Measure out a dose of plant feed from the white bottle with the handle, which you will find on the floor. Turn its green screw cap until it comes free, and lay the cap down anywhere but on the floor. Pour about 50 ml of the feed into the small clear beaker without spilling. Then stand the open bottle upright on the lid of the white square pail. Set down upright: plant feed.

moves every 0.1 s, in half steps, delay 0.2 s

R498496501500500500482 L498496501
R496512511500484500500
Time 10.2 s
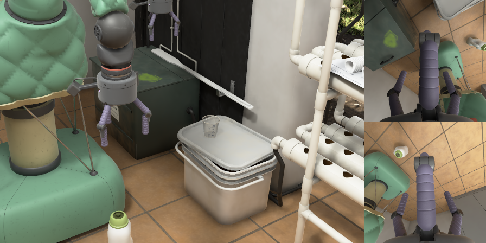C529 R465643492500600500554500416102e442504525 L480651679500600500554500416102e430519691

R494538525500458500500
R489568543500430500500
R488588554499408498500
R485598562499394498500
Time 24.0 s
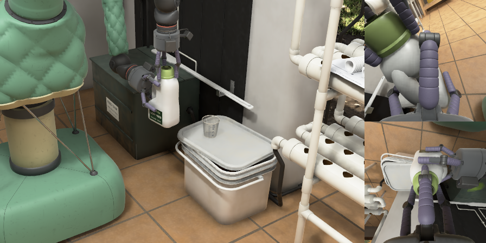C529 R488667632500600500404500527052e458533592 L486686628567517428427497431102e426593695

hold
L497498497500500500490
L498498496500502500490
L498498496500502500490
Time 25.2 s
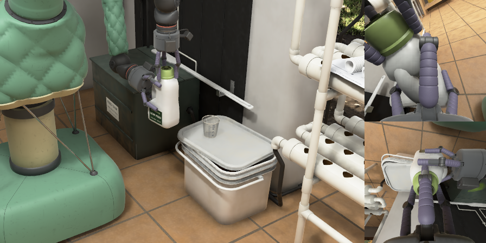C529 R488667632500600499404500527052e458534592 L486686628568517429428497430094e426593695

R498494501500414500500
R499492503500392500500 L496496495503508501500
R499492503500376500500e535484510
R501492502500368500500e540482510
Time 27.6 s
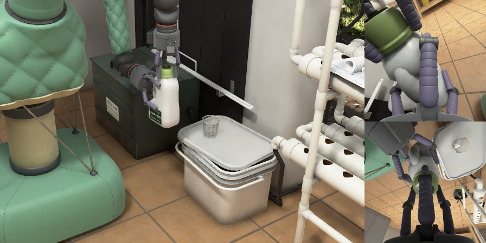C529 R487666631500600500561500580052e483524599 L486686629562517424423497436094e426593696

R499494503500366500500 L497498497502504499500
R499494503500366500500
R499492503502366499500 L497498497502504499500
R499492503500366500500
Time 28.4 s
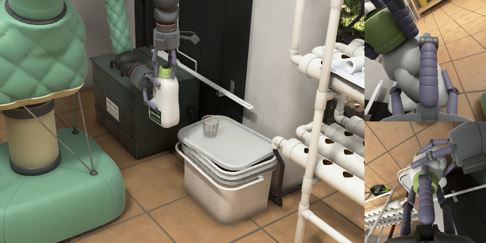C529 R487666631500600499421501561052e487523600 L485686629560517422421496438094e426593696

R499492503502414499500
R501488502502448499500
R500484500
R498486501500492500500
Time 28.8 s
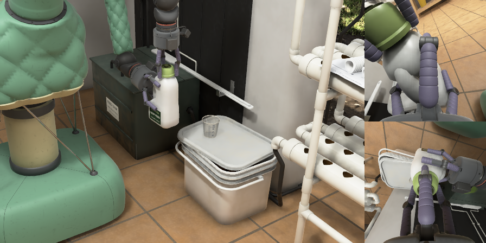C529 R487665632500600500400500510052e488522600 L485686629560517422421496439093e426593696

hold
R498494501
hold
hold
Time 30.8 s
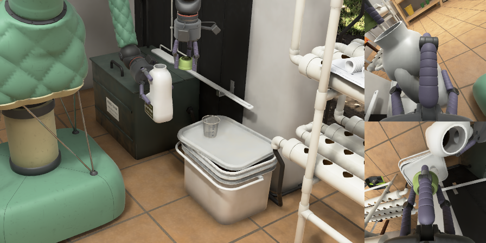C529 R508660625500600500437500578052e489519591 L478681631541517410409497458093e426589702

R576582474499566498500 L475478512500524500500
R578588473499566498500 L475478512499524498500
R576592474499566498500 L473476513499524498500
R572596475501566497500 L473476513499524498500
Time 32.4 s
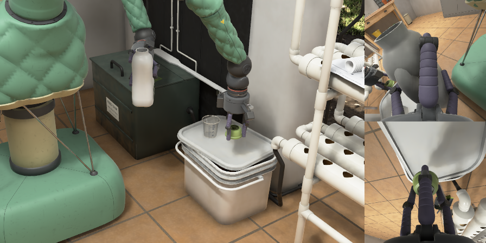C529 R545713612500600500564500577052e497582590 L464669638495517402400497504093e429579706

hold
hold
R498496501 L498494501499500498500
hold
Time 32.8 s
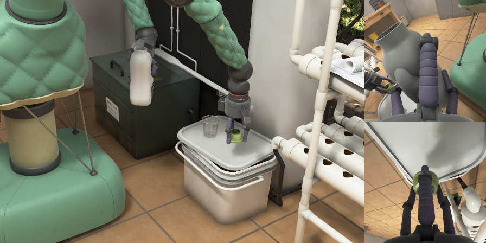C529 R546715612500600500571500570052e496585590 L463669638492517402400496507093e430579706

hold
R498512501
R498530501
R498550501
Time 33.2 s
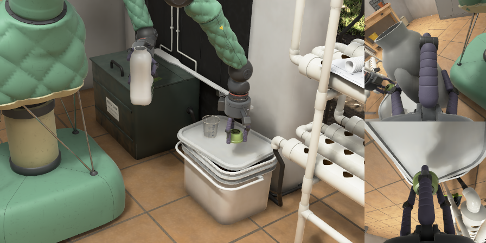C529 R546716612500600500571500570052e496586590 L463669638492517402400497507093e430579706

R500556500
R500554500
R500546500
R500532500
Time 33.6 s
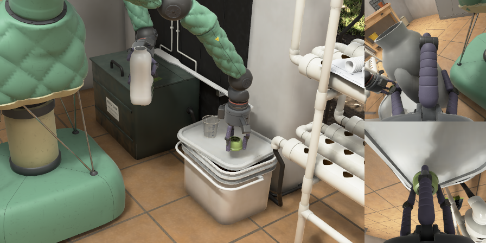C529 R546725612499600500571500570052e491599592 L463669638492517402400497507093e430579706

R496520502
R498510501
R498504501
R497502499e477530508
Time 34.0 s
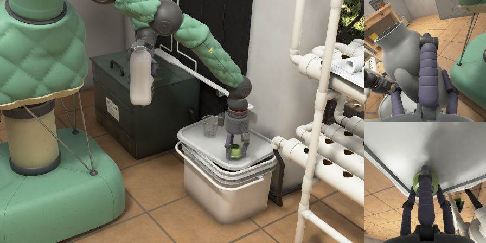C529 R546730613500600500571500570052e486608595 L463669638492517402400497507093e430579706

R497500499499500498515
hold
hold
hold
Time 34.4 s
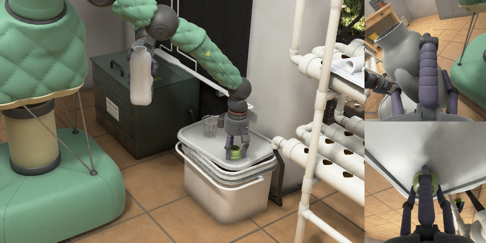C529 R546732613500600500571500570060e484611595 L463669638492517402400497507093e430579706

hold
hold
hold
hold
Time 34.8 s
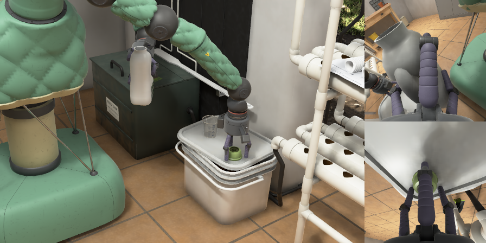C529 R546732613500600500571500570067e484611595 L463669638492517402400497507093e430579706

hold
hold
R494494501
R494492501
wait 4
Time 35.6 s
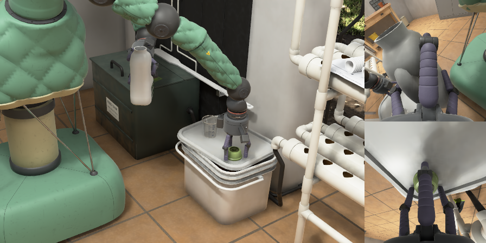C529 R546731613500600500571500570068e485609595 L463669638492517402400497507093e430579706

R497474499
R497452499e535434484
R499420498
R497400497
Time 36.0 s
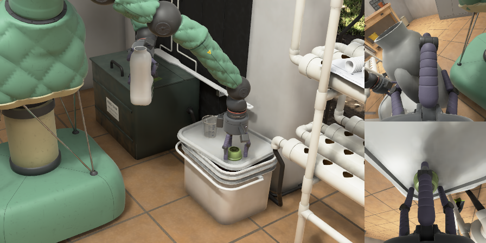C529 R546729613501600500571500570068e488604594 L463669638492517402400497507093e430579706

R494408477504506494500
R488436446510514482534
R469476424521522475500
R450504424534526473500
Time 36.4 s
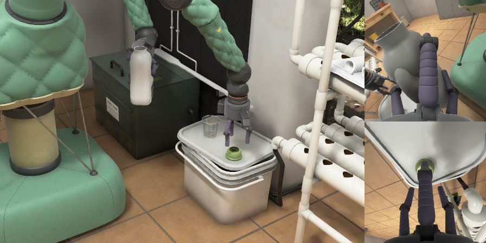C529 R546715609505600501573495568067e495583587 L463669638492517402400497507093e430579706

R444512445536524479500
R451508470532516488500
R464498488523510492500
R470494496518508496500
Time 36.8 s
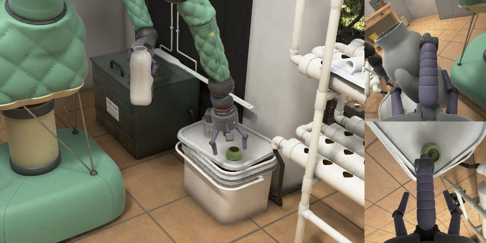C529 R538716599519596519580474554101e495577570 L463669638493517402400497507093e430579706

R463492502517506499500
R464490503518506501500
R462492504518504501500
R447486509527508501500
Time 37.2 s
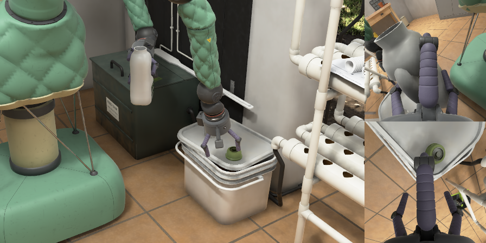C529 R532716598522594528581467548101e497576564 L463669638492517402400497507093e430579706

R420474517540512506500
R395458526553514509500
R384446536559514513500
R382434541559514517500
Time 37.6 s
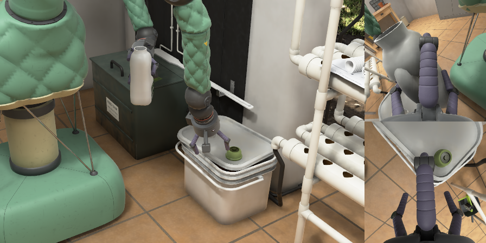C529 R521713600522587545585460535101e495575556 L463669638492517402400497507093e430579706

R387426541558512522500
R390418539557510522500
R394414538556508525500
R397408534554508526500
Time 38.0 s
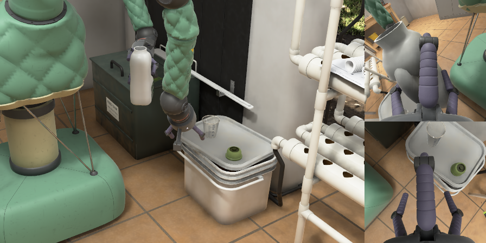C529 R502701607518569570591462515101e491574545 L463669638492517402400497507093e430579706

R401404533552506527500
R405400528550506528500
R412396525550504528500
R418400522547502527500
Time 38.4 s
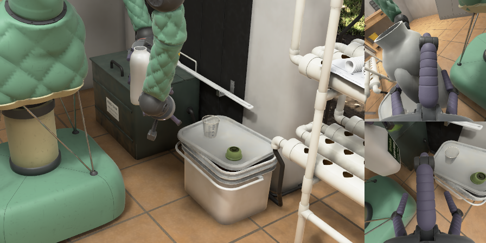C529 R483684613512545589597476499101e488573537 L463669638492517402400497507093e430579706

R427406518542502525500
R439420515536502521500
R450436512530502517500
R467456509520500510500
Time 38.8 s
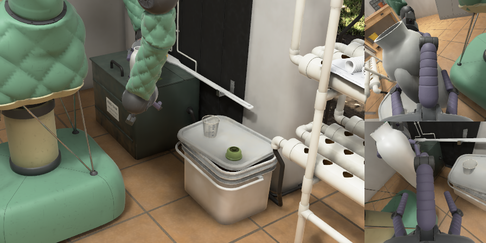C529 R472670616509526596599490494101e484572531 L463669638492517402400497507093e430579706

R482476504
hold
hold
hold
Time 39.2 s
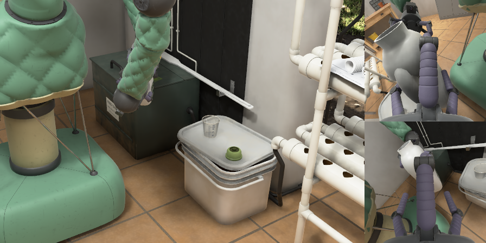C529 R467664617508518598600496493101e483573529 L463669638492517402400497507093e430579706

R498498501500500500500
hold
R499498503
R501500502
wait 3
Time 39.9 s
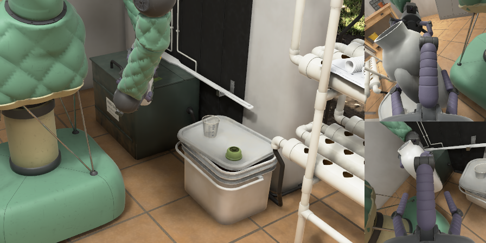C529 R468665617508518598600496493101e483574530 L463669638492517402400497507093e430579706

R499502516
R500506533
R502510552
R503512560
R504512566
